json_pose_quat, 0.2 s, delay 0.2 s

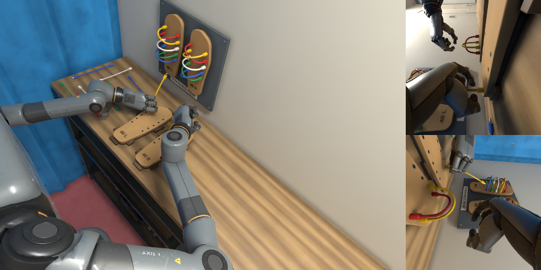R 630 5 137, 86 -1 -50, 19 93 30, 8, tips 17 29 108, 25 64 109, 6 44 75, -13 40 67. L 593 229 45, 84 8 -54, -28 91 -30, 9, tips 17 -29 108, 26 -64 109, 6 -44 74, -13 -40 66. Base. Camera 166 -424 779, 51 42 -75, 75 -65 15
{"right": {"position": [0.630, 0.005, 0.137], "rotation": [0.491, 0.161, 0.852, 0.086], "gripper": 0.008, "thumb": [0.017, 0.029, 0.108], "index": [0.025, 0.064, 0.109], "middle": [0.006, 0.044, 0.075], "ring": [-0.013, 0.040, 0.067]}, "left": {"position": [0.593, 0.229, 0.045], "rotation": [0.474, -0.199, 0.855, -0.066], "gripper": 0.009, "thumb": [0.017, -0.029, 0.108], "index": [0.026, -0.064, 0.109], "middle": [0.006, -0.044, 0.074], "ring": [-0.013, -0.040, 0.066]}, "base": [0.000, 0.000, 0.000]}

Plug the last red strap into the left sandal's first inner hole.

{"right": {"position": [0.631, 0.004, 0.136], "gripper": 0.009, "thumb": [0.017, 0.028, 0.107], "index": [0.025, 0.065, 0.108], "ring": [-0.013, 0.041, 0.067]}, "left": {"position": [0.567, 0.228, 0.051], "rotation": [0.466, -0.204, 0.859, -0.063], "gripper": 0.008, "thumb": [0.018, -0.029, 0.107], "index": [0.026, -0.063, 0.109], "middle": [0.006, -0.044, 0.075], "ring": [-0.013, -0.041, 0.067]}}
